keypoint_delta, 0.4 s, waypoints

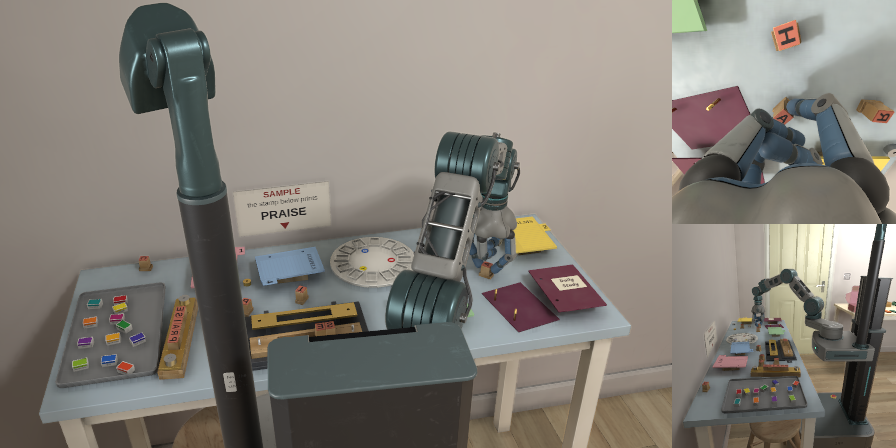R 320 886 1265, 0 100 0, 60 0 80, 0, tips 0 23 128, 19 0 158, 0 -17 94, -19 0 159. Base. Camera 920, -2 52 86, 100 4 0

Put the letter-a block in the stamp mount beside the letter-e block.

R500494500498499496503499504t500503497i494500498m500497501r507500498
